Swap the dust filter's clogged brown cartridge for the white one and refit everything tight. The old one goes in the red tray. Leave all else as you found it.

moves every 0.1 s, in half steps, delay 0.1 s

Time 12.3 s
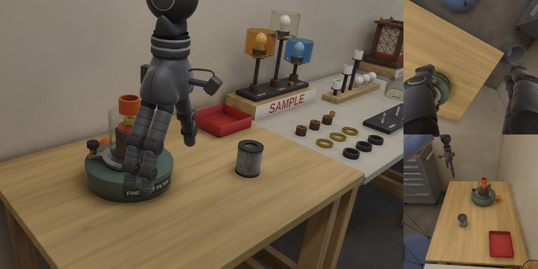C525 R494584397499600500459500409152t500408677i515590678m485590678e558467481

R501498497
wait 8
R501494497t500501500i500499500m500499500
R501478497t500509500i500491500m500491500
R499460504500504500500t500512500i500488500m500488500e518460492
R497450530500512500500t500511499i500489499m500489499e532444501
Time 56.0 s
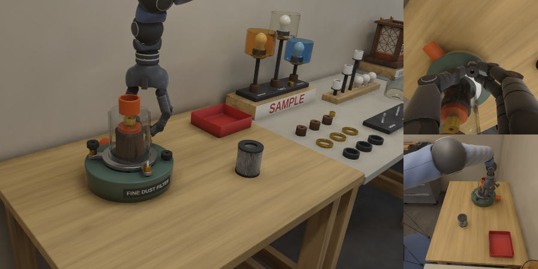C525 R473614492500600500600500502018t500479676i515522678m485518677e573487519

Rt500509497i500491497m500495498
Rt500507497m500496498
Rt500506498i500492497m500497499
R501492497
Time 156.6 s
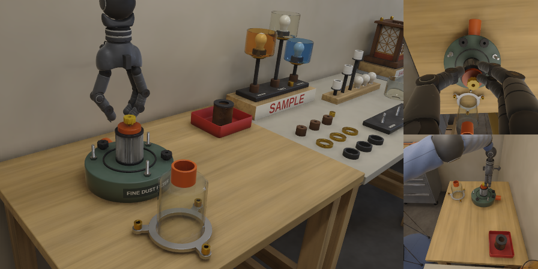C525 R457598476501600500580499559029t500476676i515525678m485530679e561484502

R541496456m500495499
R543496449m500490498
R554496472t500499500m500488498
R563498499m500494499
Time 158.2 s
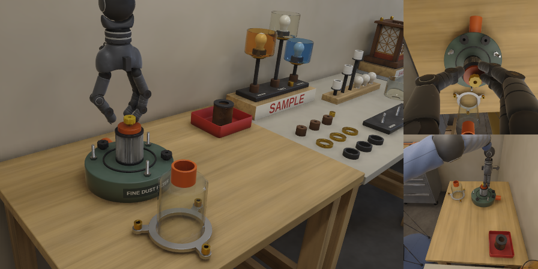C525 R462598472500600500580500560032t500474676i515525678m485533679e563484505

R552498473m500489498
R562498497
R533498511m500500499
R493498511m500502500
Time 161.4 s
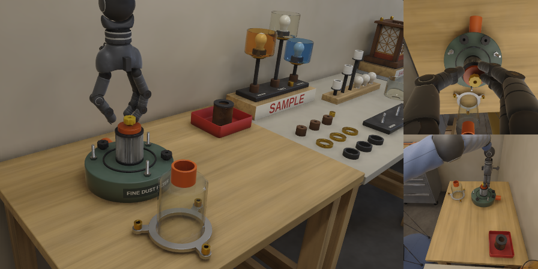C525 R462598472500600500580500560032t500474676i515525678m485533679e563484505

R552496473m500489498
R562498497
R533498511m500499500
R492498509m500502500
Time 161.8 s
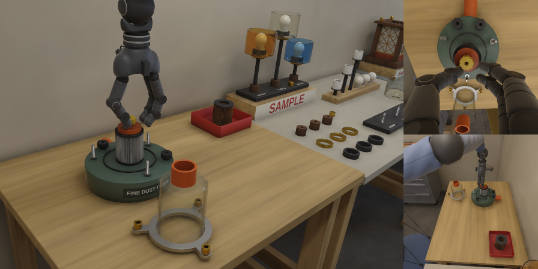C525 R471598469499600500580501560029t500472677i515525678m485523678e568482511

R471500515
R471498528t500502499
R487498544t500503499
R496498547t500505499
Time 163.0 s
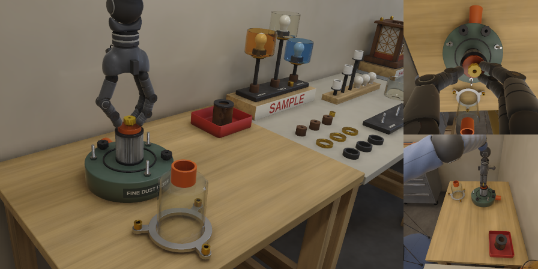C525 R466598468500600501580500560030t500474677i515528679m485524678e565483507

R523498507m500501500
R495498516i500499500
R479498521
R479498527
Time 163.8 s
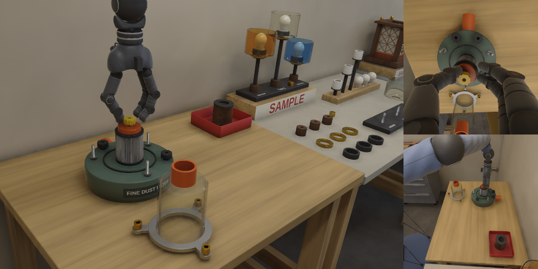C525 R464598478500600500580500560030t500473677i515525678m485525678e566484509

R477498465t500502499
R506500460t500499500
R524498457
R528496456m500493499
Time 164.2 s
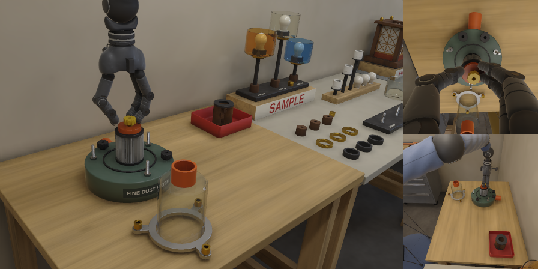C525 R463599471500600500580500560031t500474676i515525678m485530679e563484506

R538496473m500493498e512492513
R546498494m500497499e524494528
R526496509i500496499m500499500
R495496516m500501500
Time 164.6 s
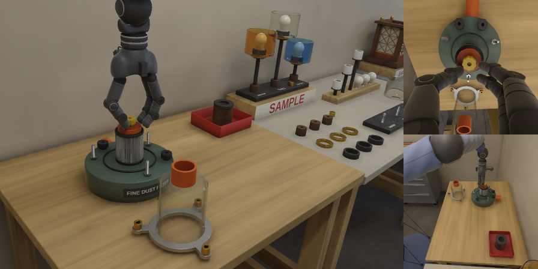C525 R470598469499600500580500560029t500473676i515525678m485524678e567482510

R479498519i500500499
R479500527t500501500i500501500m500501500
R489498539i500501500
R497496543t500504499
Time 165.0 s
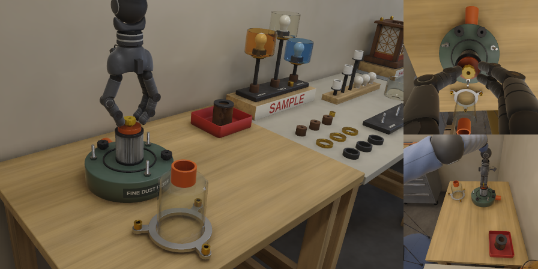C525 R465598475500600500580500560033t500469678i515525678m485525678e566484509

R481496519t500506499
R462496487t500506498
R477498465t500502499
R504498461t500499500
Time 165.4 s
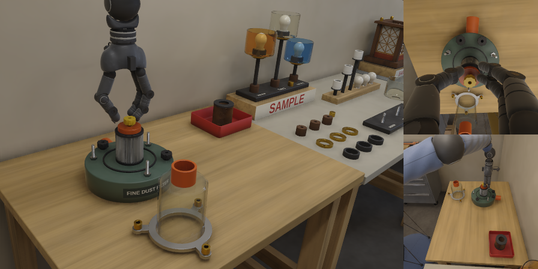C525 R460598475500600500580500560029t500475676i515525678m485528678e563485505

R522496457m500497500
R528496456m500493499
R538496473m500493498
R546498492i500496499m500497499
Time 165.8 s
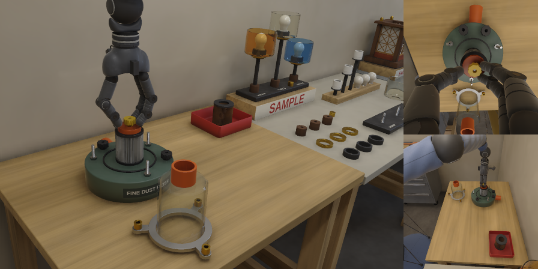C525 R466598468500600500580500560030t500474676i515529679m485525678e565483507

R526498509
R496496514i500498500m500501500
R476498510
R474498504500496500500
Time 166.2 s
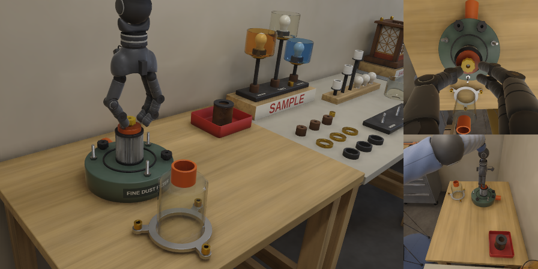C525 R467598470500600500580500560029t500473677i515525678m485525678e566484509

R485498500500482500500t500501500
R497496499500472500500t500504500i500496500m500497500
R501494497500480500500t500505500i500495500
Rt500505500i500495500m500496500
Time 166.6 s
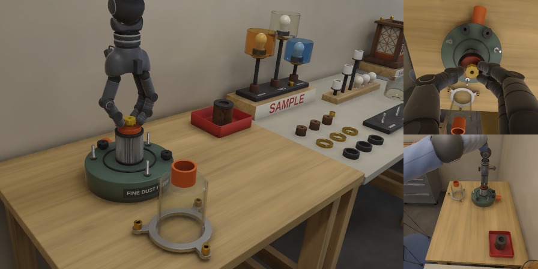C525 R465598471500600500571500571024t500476677i515523678m485523678e565483507

Rt500505500i500500499m500496501
Rt500499500i500501500
Rt500499500m500500501
Rt500514494i500487496m500491496
Rt500526489i500479492m500482492
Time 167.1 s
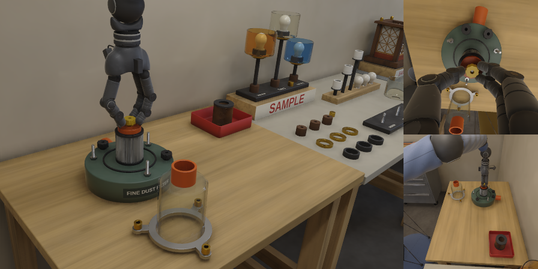C525 R465598471500600500571500571023t500477677i515523678m485521679e565483507

R501498497500502500500t500524490i500481493
R501496497500518500500t500526488i500479492m500481492
R501496497502536499500e493512498
R501496497502544499500t500526488i500479492
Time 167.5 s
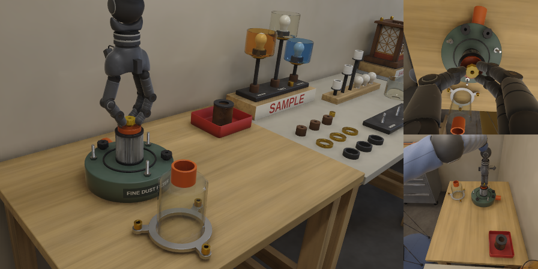C525 R465598471500600500577500564017t500480676i515520678m485519677e564484507

R501496496500546500500t500529485i500476490m500478490e497504497
R501496497500548500500t500533483i500473489m500475489e498494492
R501496497500548500500t500535481i500472488m500473488
R501496497502546499500
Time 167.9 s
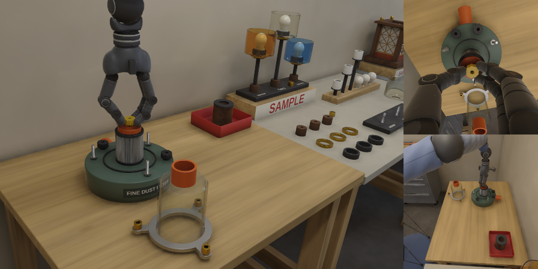C525 R464598471500600500594500533017t500480676i515520678m485519677e565483507

R501496497502546499500t500534481e496516501
R501496497500548500500m500474488e499500496
R502496499500544500500e498494492
R503496497500528500500
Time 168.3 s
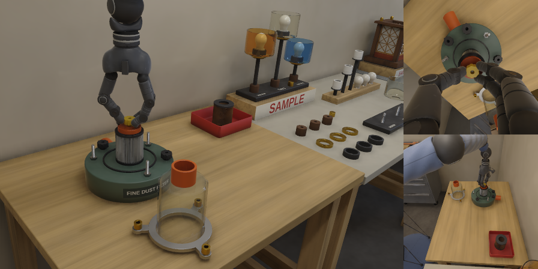C525 R464598471500600500600500500016t500481676i515520678m485519677e565483506

R503496497
hold
hold
R501496497
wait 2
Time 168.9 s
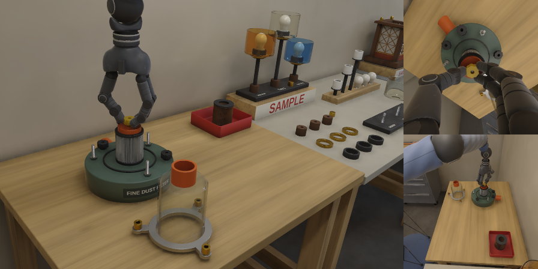C525 R464598471500600500600500492016t500481675i515520678m485518677e565483506

hold
R501498497500500500500
hold
Ri500471487m500475489
hold
Rt500525488i500479492m500482493
Rt500507497i500494498m500495498
Rt500499500i500501500m500501500
Rt500498500i500502500m500502500
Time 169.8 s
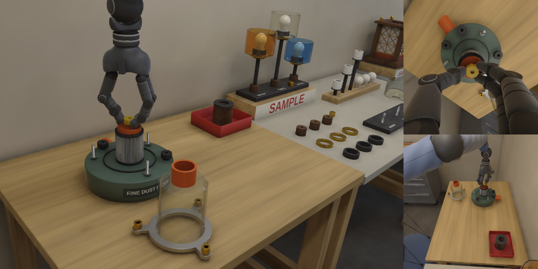C525 R464598471501600500600499492019t500479676i515521678m485520677e564483506

Rt500497500i500503500m500503500
Rt500496500i500504500m500504500
Rt500495500i500505500m500505500
R501496497i500503500m500505500
Rt500497501m500503501
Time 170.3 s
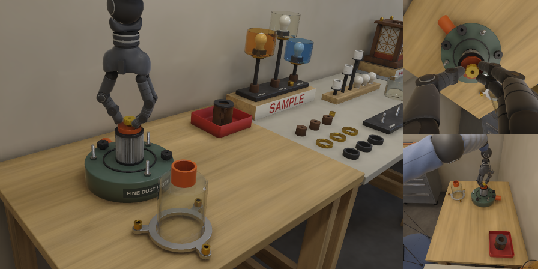C525 R464599471500600500600500492029t500474676i515527678m485525677e564483506

hold
hold
hold
R501466497
R505438494t500496500i500504500m500504500
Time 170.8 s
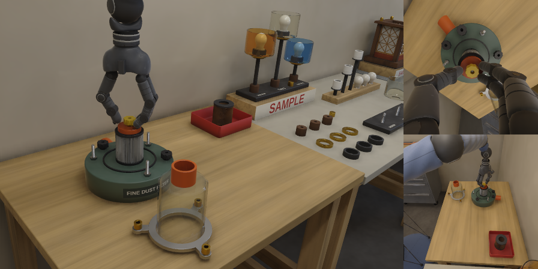C525 R464596471500600500600499492033t500472677i515527678m485527678e565482506

R512444484501496502500t500488500i500512500m500512500
R523474468500488500500t500486500i500514500m500514500
R542490439502476499500
R559494414502468499500
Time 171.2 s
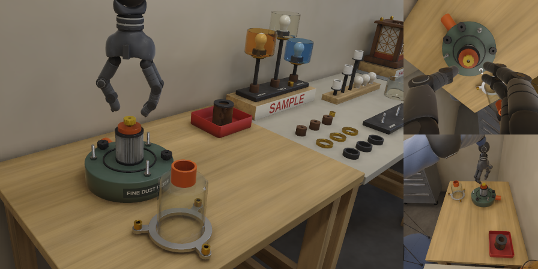C525 R469589464500600500600500502059t500459677i515540678m485540678e568476506

R571496400500462500500e507478496
R574496395497458499500e505478490
R576498394499458498500
R574500395499458498500
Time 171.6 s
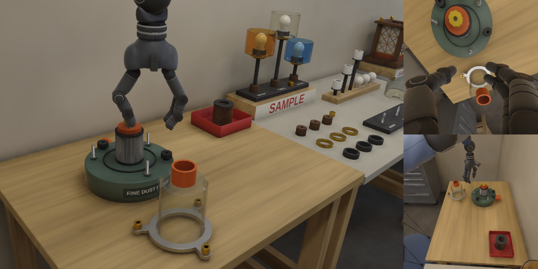C525 R485589442499600501595500531062t500457677i515541678m485541678e569471504

R570500394497458499500
R569500399497460499500
R555500422499470498500e491488478
R536500449499480498500
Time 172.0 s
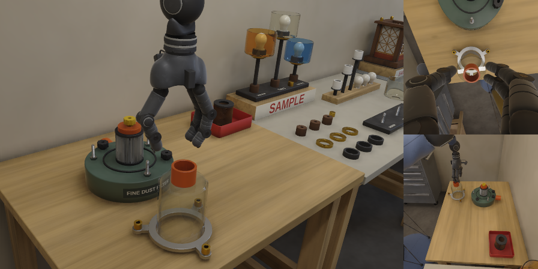C525 R499589422499600501583500556062t500457677i515542678m485541678e568467499

R517500474499490498500
R505498490
hold
hold
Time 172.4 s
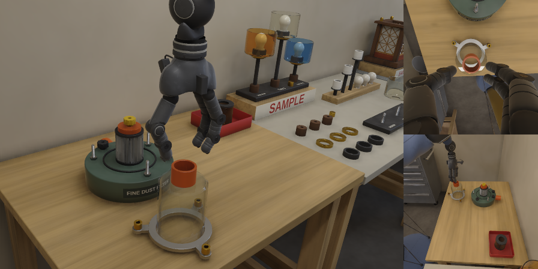C525 R501589419500600500580500560062t500457677i515542678m485541678e567466498

R501516497
R503534497
R503550497
R501554497
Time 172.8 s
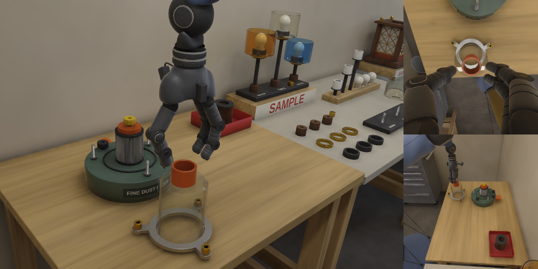C525 R501596419500600500580500560062t500457677i515542678m485541678e565471498

R501542497
R501526497
R501510497
hold
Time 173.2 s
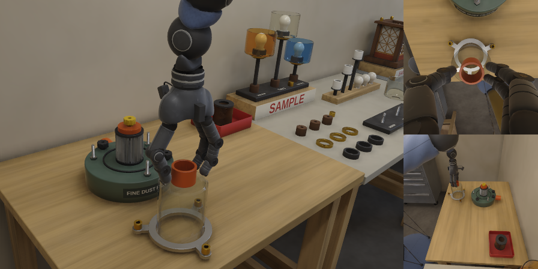C525 R501603419500600500580500560062t500457677i515542678m485541678e563475498

hold
Rt500504500i500496500m500495500
Rt500512500i500488500m500488500
Rt500512500i500488500m500488500
Rt500504499i500497499m500497499
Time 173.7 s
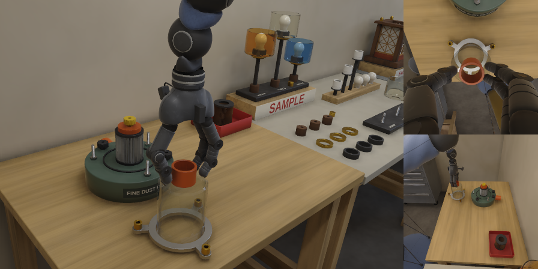C525 R501603419500600500580500560048t500464677i515535678m485535679e563475499

Rt500510497i500493498m500493498
Rt500519494i500485496m500486496
Rt500524492i500481495m500482495
hold
Rt500524492i500480495m500482495
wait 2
R501484497
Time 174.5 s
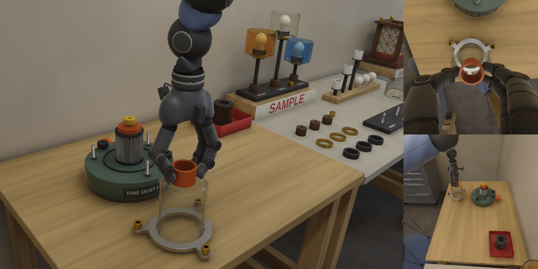C525 R501603419500600500580500560042t500467676i515532678m485531678e563475498

R501466497
R498432501e521460502
R495398504e531442499
R492378509e535436499
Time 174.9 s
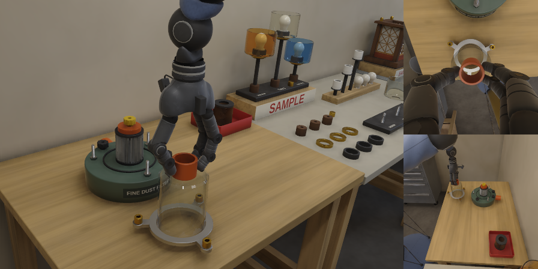C525 R501594420500600500580500560042t500467676i515533678m485531678e567467499

R489376518e537436499
R476380531e537442497
R466392546e534450496
R456404560500500500500e530456495
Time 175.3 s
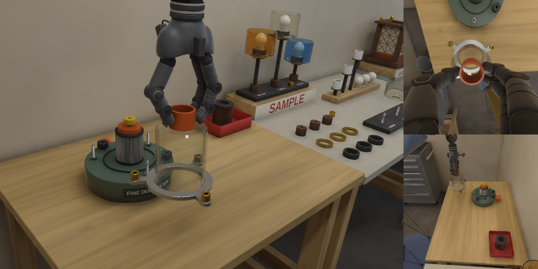C525 R497568425500600500580500560042t500467676i515533678m485531678e576454498

R447418571e531442478
R440438582e521452473
R436460589e502482480
R432482597e488506489
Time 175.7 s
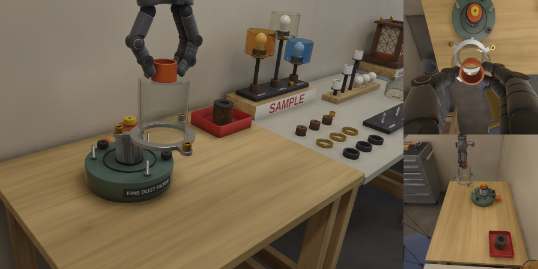C525 R485553443500600500580500560042t500467676i515533678m485531678e580445495

R429494600e477516488
R433504594e471524488
R440516582e467532489
R460546554e467544502
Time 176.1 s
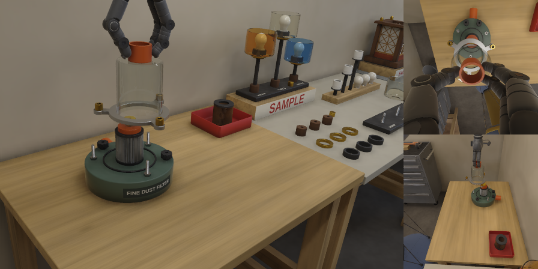C525 R470553464501600499580500560042t500468676i515533678m485531678e576450493

R480576529e470556518
R495588510e471564528
R500578500
R503552495
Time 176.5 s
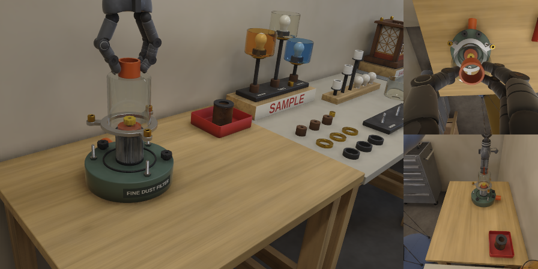C525 R465570471500600500580500560042t500467676i515533678m485531678e571461498

R502526493
R502506493
R503498495
hold
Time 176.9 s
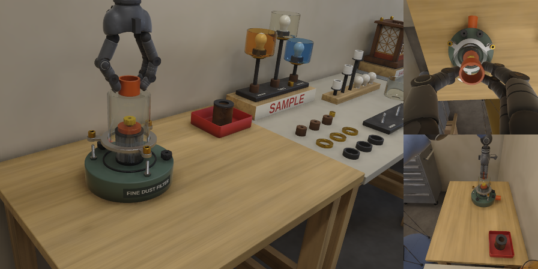C525 R465576471500600500580500560042t500468676i515533678m485531678e570463499

hold
hold
hold
hold
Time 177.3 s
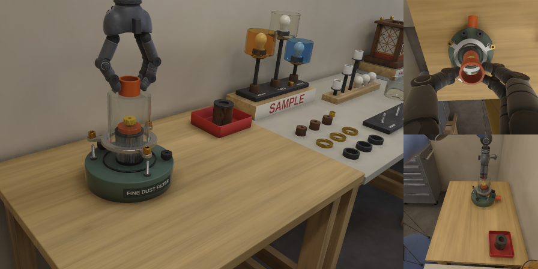C525 R465576471500600500580500560042t500468676i515533678m485531678e570463499

hold
R501498497
R502502499500498500500
R502504499
